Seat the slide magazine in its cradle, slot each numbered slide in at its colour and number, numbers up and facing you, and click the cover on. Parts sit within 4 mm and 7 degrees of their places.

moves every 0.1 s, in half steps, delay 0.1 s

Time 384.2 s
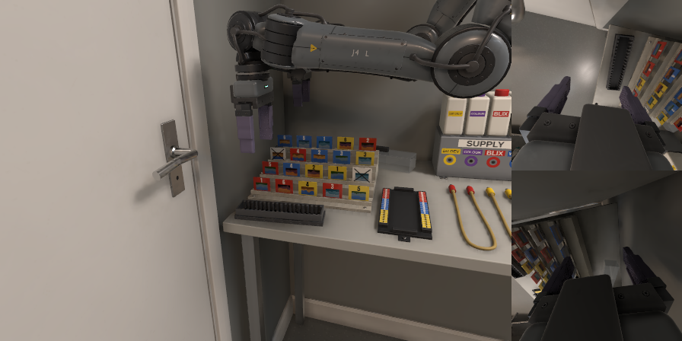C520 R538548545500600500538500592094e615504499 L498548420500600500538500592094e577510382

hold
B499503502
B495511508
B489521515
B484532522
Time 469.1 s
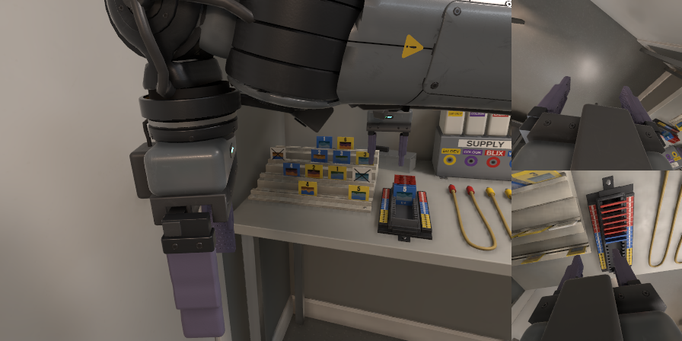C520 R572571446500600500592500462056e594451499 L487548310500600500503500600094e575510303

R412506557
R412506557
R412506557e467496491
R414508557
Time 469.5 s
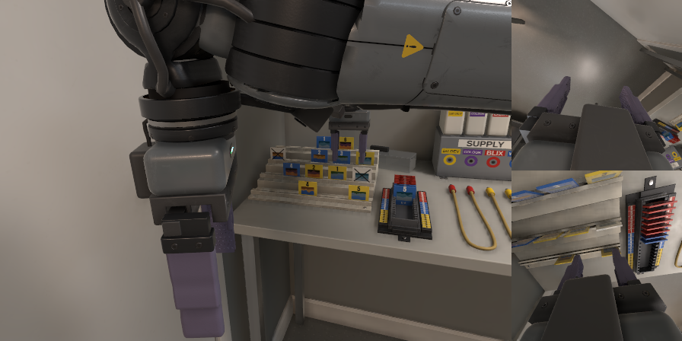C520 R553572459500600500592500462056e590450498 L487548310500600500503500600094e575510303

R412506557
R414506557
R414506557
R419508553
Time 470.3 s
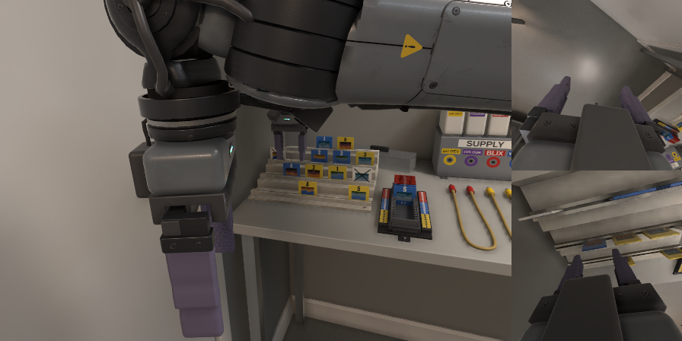C520 R520577480500600500592500462056e573454490 L487548310500600500503500600094e575510303

hold
hold
hold
R500514500
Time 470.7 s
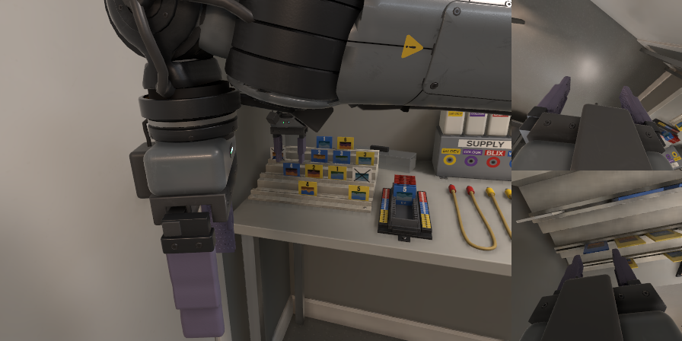C520 R520578480500600500592500462056e571455489 L487548310500600500503500600094e575510303

R500528500
R501532497
R500528500
R500518500
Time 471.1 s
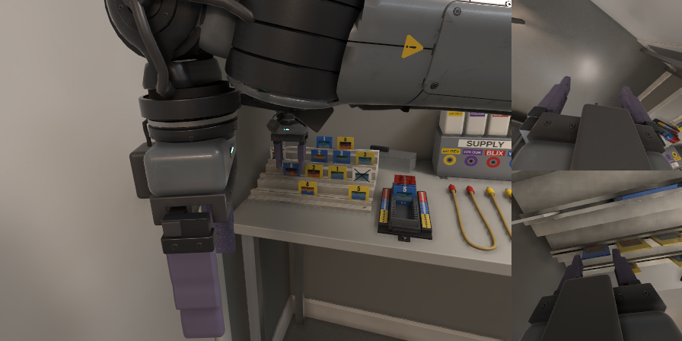C520 R520584480500600500592500462056e570458487 L487548310500600500503500600094e575510303

hold
hold
R500500500500500500491
hold
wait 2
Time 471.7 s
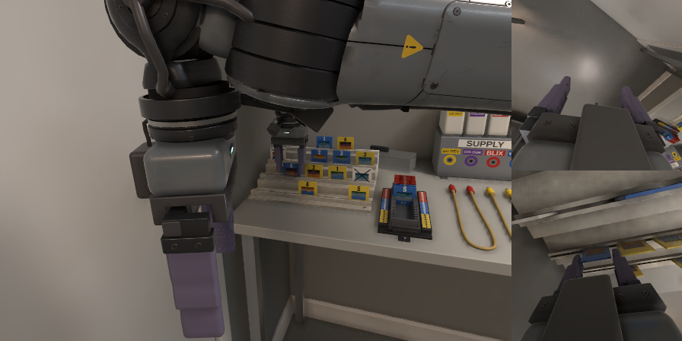C520 R520586480500600500592500462056e569460486 L487548310500600500503500600094e575510303

hold
hold
R500496500
R500486500
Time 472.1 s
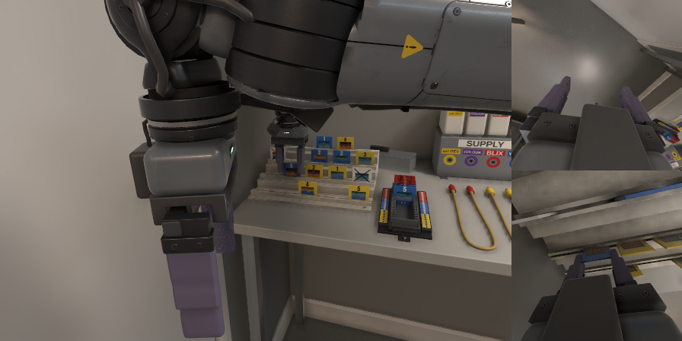C520 R520585480500600500592500462049e569460486 L487548310500600500503500600094e575510303

R500470500
R501444497
R511424494
R534426477
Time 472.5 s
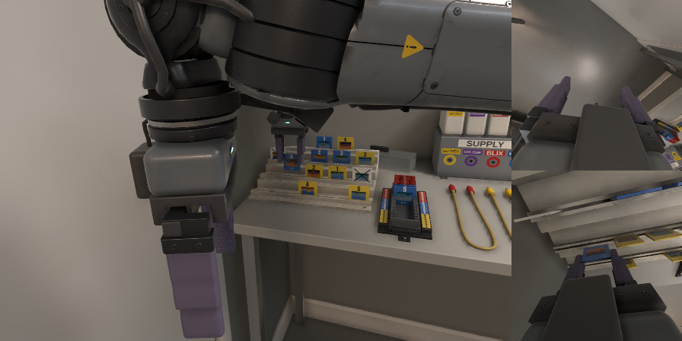C520 R520576480500600500592500462049e572456489 L487548310500600500503500600094e575510303

R561444457
R578476444
R586502439e536488517
R590514436
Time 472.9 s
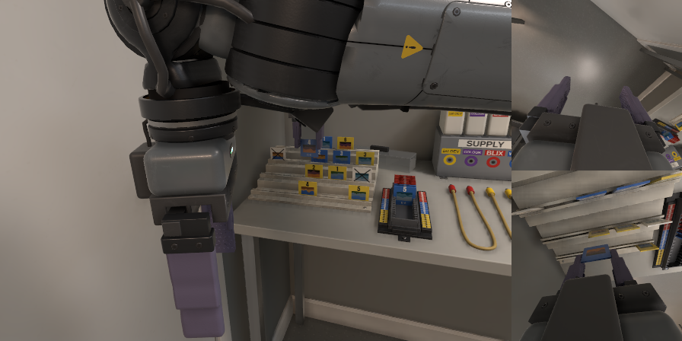C520 R534567470500600500592500462049e583448496 L487548310500600500503500600094e575510303

R588516436
R590516438
R588514438
R588514438
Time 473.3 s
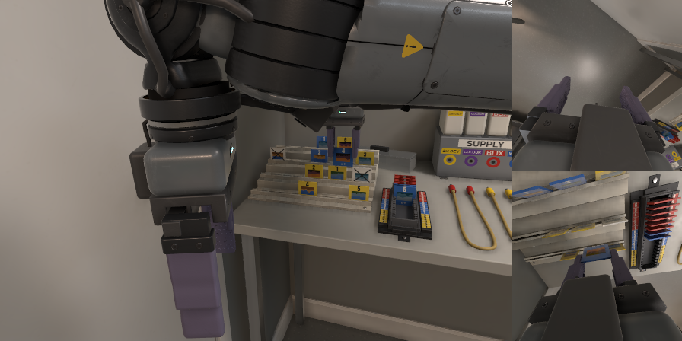C520 R554570456500600500592500462049e589449498 L487548310500600500503500600094e575510303

R588514438
R588516436
R585518440
R573532448
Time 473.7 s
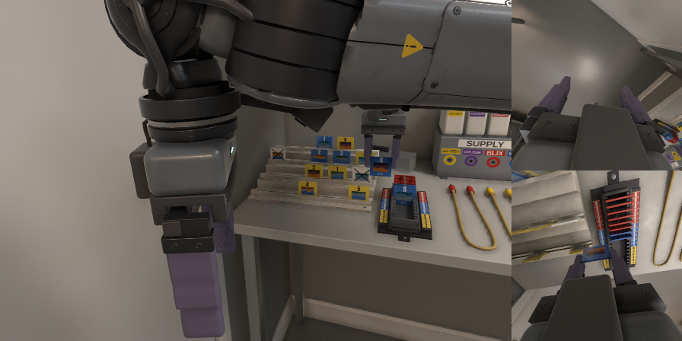C520 R574573442500600500592500462049e591453498 L487548310500600500503500600094e575510303

R554548461e478540480
R529546479
R508534493
R502518499
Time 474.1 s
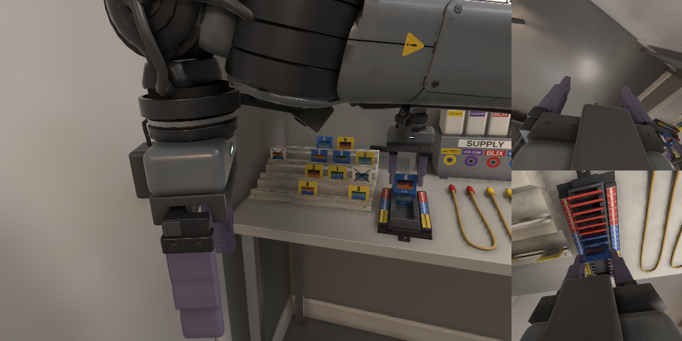C520 R584582435500600500592500462049e587461494 L487548310500600500503500600094e575510303

hold
hold
R499500503
R501504502
R501512502
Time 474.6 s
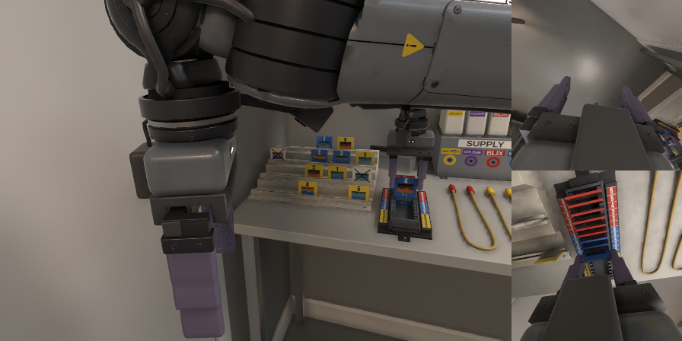C520 R584584435500600500592500462049e587462494 L487548310500600500503500600094e575510303

R500518500
R500524500
R499524498
R500520500
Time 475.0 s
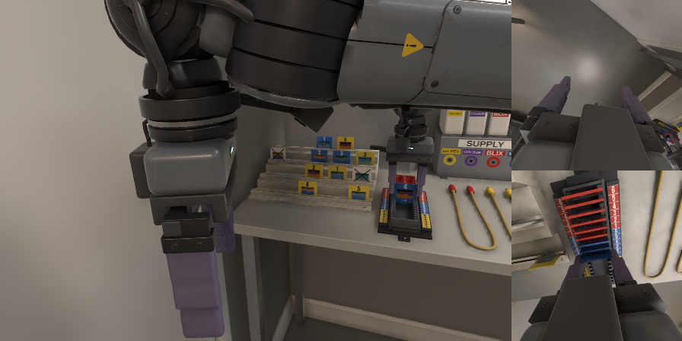C520 R584588435500600500592500462049e586464492 L487548310500600500503500600094e575510303

R500512500
R500506500
hold
hold
